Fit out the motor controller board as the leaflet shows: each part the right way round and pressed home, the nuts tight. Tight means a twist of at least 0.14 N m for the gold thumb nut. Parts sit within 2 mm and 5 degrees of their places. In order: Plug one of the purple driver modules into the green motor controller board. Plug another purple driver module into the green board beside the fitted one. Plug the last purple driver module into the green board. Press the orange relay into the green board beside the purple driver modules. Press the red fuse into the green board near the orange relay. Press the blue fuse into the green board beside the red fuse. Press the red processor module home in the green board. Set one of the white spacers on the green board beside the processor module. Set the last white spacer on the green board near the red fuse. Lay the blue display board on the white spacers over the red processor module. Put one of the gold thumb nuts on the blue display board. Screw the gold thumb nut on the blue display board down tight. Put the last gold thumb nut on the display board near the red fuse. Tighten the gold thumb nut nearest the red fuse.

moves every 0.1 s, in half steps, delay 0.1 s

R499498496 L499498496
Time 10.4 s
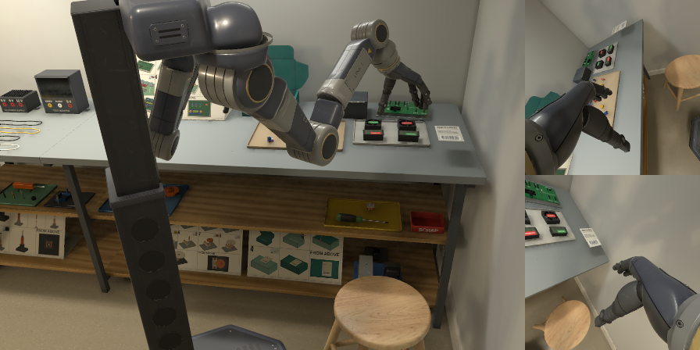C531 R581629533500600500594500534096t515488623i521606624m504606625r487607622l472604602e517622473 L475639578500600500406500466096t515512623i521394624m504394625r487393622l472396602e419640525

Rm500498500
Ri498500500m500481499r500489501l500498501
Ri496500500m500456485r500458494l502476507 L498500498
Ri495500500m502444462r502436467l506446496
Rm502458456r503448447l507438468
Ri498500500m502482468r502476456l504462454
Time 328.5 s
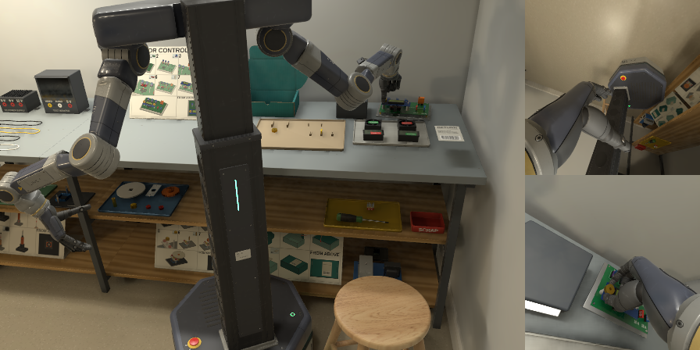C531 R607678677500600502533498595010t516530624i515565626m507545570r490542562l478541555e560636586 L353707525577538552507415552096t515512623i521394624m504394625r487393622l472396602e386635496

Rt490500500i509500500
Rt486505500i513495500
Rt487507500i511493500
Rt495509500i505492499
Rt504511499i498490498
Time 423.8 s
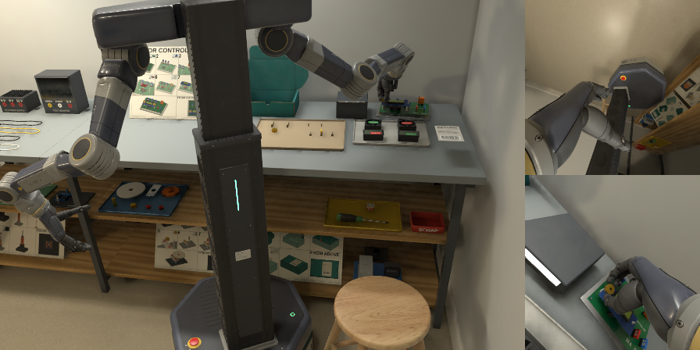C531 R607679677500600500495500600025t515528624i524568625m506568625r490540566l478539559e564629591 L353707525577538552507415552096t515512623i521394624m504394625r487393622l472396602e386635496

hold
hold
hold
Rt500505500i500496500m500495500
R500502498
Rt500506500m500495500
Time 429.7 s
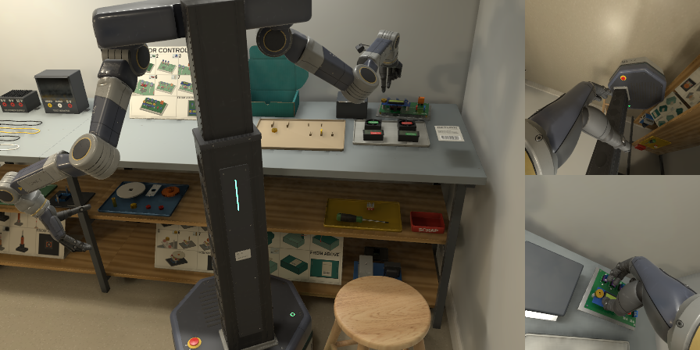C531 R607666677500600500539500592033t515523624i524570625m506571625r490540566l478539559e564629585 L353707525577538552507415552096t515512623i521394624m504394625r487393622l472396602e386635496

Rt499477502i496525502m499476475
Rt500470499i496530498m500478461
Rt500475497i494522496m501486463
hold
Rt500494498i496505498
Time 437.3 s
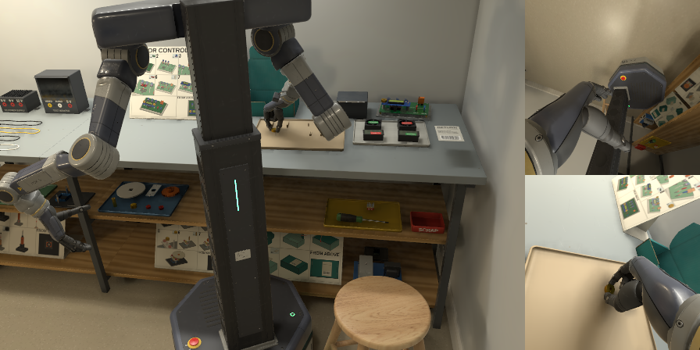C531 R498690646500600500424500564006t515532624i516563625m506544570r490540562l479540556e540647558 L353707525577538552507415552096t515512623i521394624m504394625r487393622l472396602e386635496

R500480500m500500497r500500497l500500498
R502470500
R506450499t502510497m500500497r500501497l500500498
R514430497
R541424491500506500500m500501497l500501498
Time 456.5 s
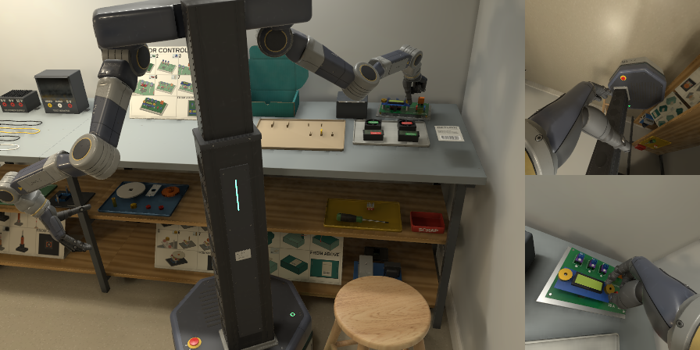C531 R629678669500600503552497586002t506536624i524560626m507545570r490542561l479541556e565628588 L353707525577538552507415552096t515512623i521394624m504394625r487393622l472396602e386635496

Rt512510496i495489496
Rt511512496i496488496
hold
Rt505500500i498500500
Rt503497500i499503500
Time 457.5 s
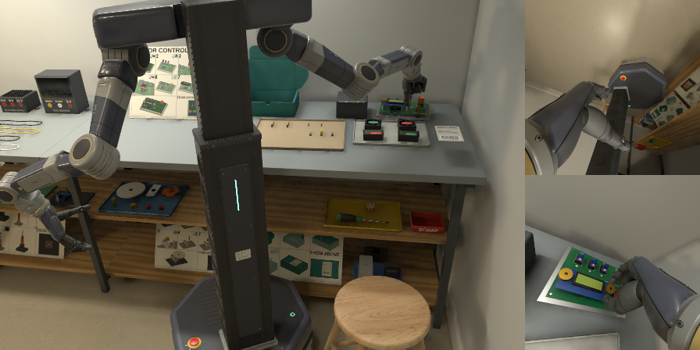C531 R629678669500600503552498586013t512528624i519567625m507545570r490542561l479541556e565628588 L353707525577538552507415552096t515512623i521394624m504394625r487393622l472396602e386635496

Rt491508500i508493500
Rt500510500i501491499
Rt508512499i495488497
Rt510512498i493485496
Rt510507499i495491497
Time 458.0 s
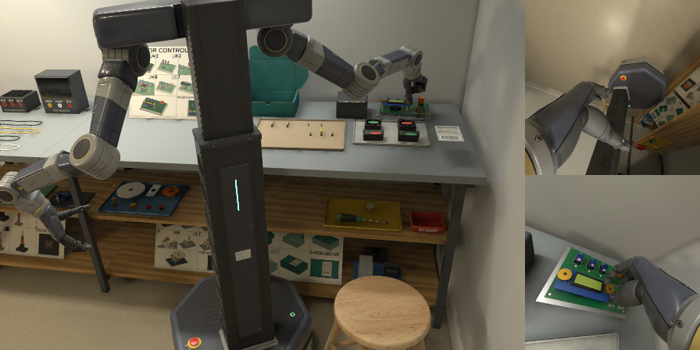C531 R629678669500600503552497585000t504538624i527559625m507545570r490542561l479541556e565628588 L353707525577538552507415552096t515512623i521394624m504394625r487393622l472396602e386635496

Ri495491497
Rt511507498i495491496
Ri495491496
Rt512509497i495491496
Rt512510496i495490496
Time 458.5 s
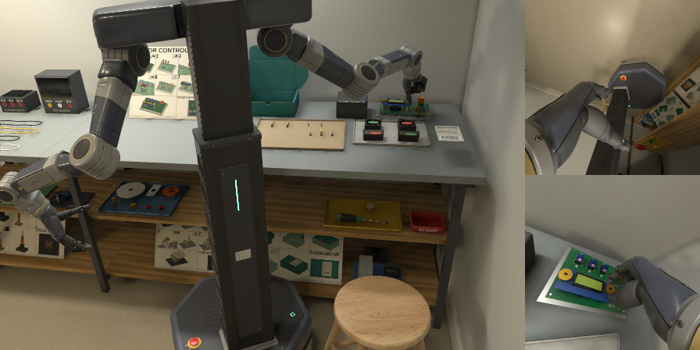C531 R629678669500600503552497586003t506535624i523561626m507545570r490542561l479541556e565628588 L353707525577538552507415552096t515512623i521394624m504394625r487393622l472396602e386635496

Rt512511496i495489496
hold
Rt508513495
Rt503498500i499501500
Rt502495500i499504500
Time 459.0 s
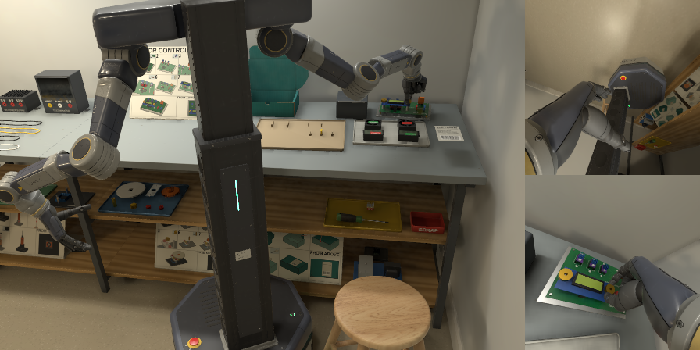C531 R629678669500600503552498586007t515533624i515563625m507545570r490542561l479541556e565628588 L353707525577538552507415552096t515512623i521394624m504394625r487393622l472396602e386635496

hold
Rt495497500i504503500
Rt489501500i510499500
Rt485505500i513495500
Rt489508499i511493499
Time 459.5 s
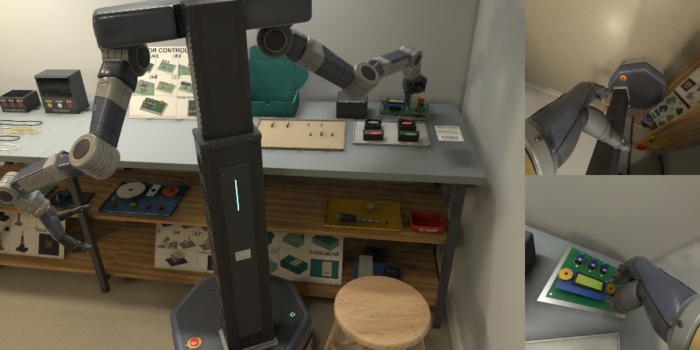C531 R629678669500600503552498586012t509529624i522566626m507545570r490542561l479541556e565628588 L353707525577538552507415552096t515512623i521394624m504394625r487393622l472396602e386635496

Rt497509499i504492499
Rt505511499i497490498
Rt509512498i493486496
Rt510508499i494490497
Rt510507499
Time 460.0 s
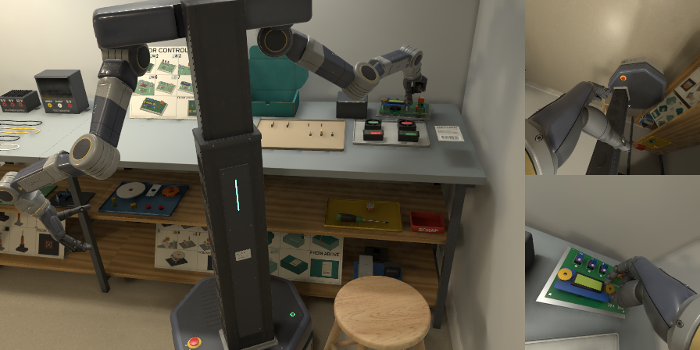C531 R629678669500600503552497586000t504538624i526559625m507545570r490542561l479541556e565628588 L353707525577538552507415552096t515512623i521394624m504394625r487393622l472396602e386635496

Ri496491497
Rt511508498i495491497
Rt512508497i495490496
Ri495490496
Rt512511496i495489496
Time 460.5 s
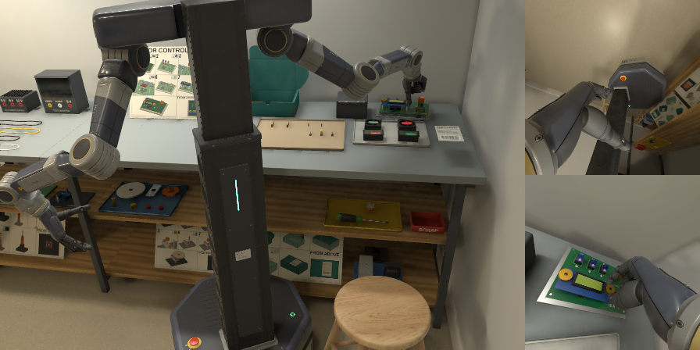C531 R629678669500600503552497586004t507535624i522561626m507545570r490542561l479541556e565628588 L353707525577538552507415552096t515512623i521394624m504394625r487393622l472396602e386635496

Rt511512496
hold
Rt504499500i498501500
Rt503496500i499503500
Rt502495499i499504499
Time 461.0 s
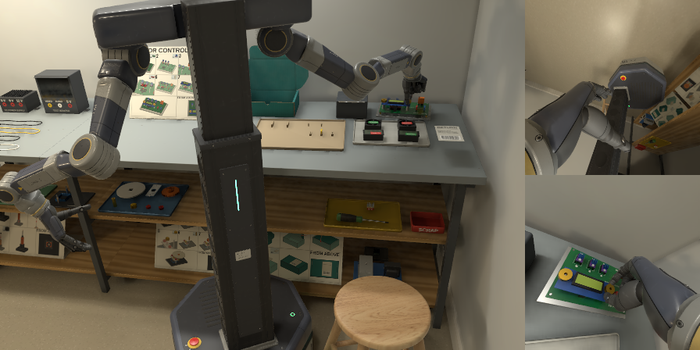C531 R629678669500600503552498586008t516532624i515564626m507545570r490542561l479541556e565628588 L353707525577538552507415552096t515512623i521394624m504394625r487393622l472396602e386635496

Rt498496499i502503499
Rt491499500i508501500
Rt486504500i513497500
Rt486507500i513494500
Rt493508500i507492500
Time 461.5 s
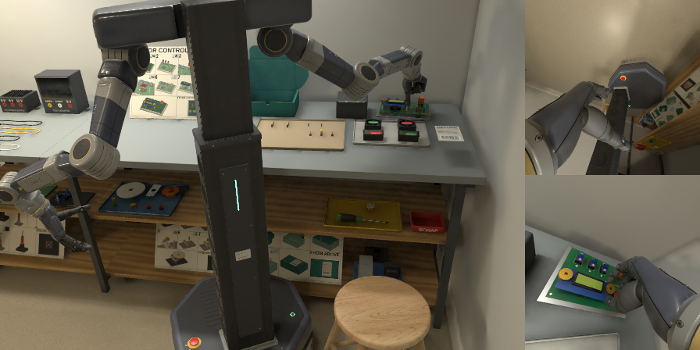C531 R629678669500600503552498586011t506530624i525566625m507545570r490542561l479541556e565628588 L353707525577538552507415552096t515512623i521394624m504394625r487393622l472396602e386635496

Rt502510499i499490498
Rt508512499i493487497
Rt510512498i493486496
Rt510507499i495491497
hold
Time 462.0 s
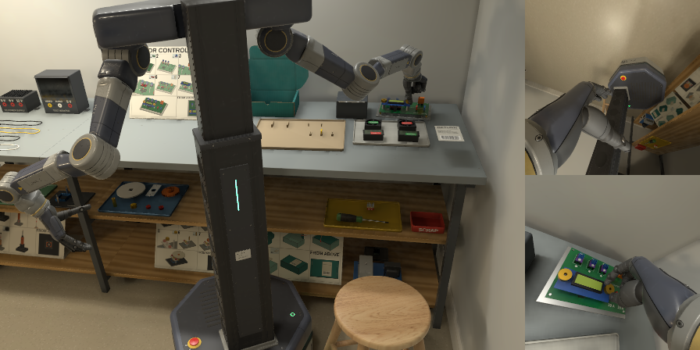C531 R629678669500600503552497586000t504538624i526559626m507545570r490542561l479541556e565628588 L353707525577538552507415552096t515512623i521394624m504394625r487393622l472396602e386635496

R498500500t511507498i495491496
Rt512508497i495491496
Ri494491496
Rt512510496i495490496
Rt511511496i495489496
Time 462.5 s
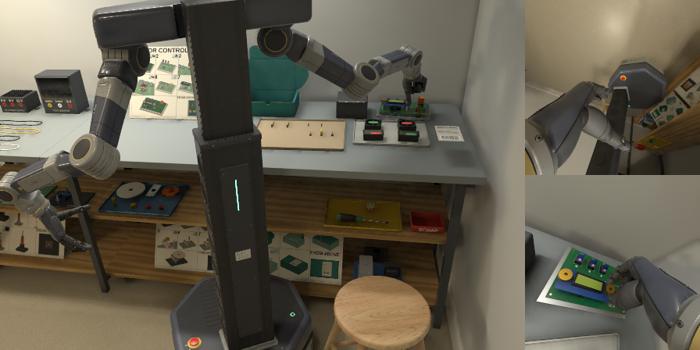C531 R629678669500600503552498586005t508534624i521562626m507545570r490542561l479541556e565628588 L353707525577538552507415552096t515512623i521394624m504394625r487393622l472396602e386635496

Rt510513496
hold
Rt503498500i499502500
Rt502495499i499505500
Rt500495500i500504500
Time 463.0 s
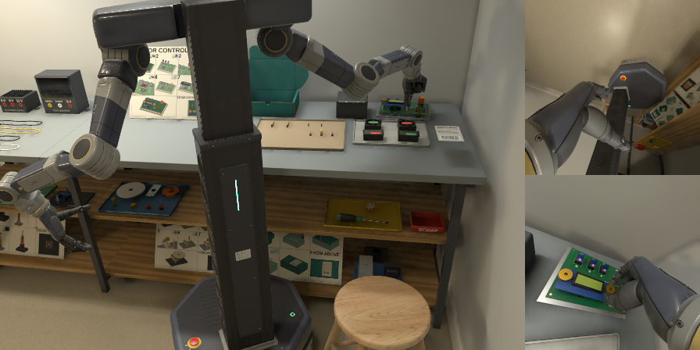C531 R629678669500600503552498586008t516531624i515564625m507545570r490542561l479541556e565628588 L353707525577538552507415552096t515512623i521394624m504394625r487393622l472396602e386635496

Rt494498500i505502500
Rt488502500i511498500
Rt485506500i513495500
Rt490507500i510493500
Rt498509500i502492499
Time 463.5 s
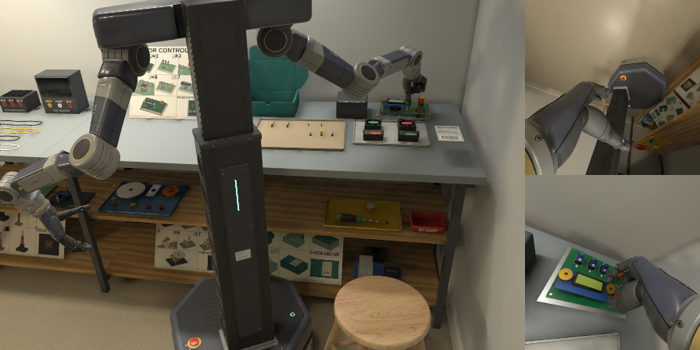C531 R629678669500600503552498586008t503531624i527564626m507545570r490542561l479541556e565628588 L353707525577538552507415552096t515512623i521394624m504394625r487393622l472396602e386635496

Rt506512498i496488497
Rt509513498i493486496
Rt510508499i495491497
Rt510507499
Rt511507498i496491497
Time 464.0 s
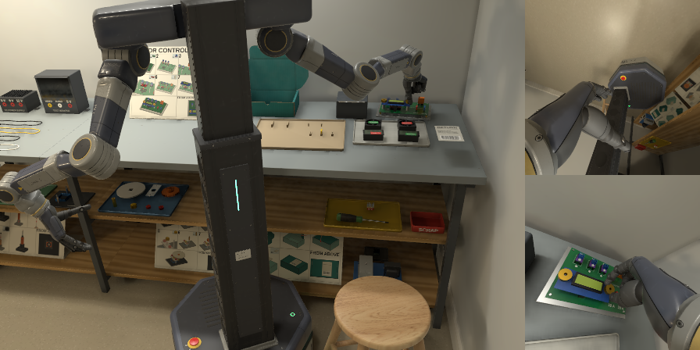C531 R629678669500600503552497586000t504537624i526559625m507545570r490542561l479541556e565628588 L353707525577538552507415552096t515512623i521394624m504394625r487393622l472396602e386635496

Rt512508497i495491496
Rt512509497i494491496
Rt512510497
Rt512511496i496489496
Ri497488496
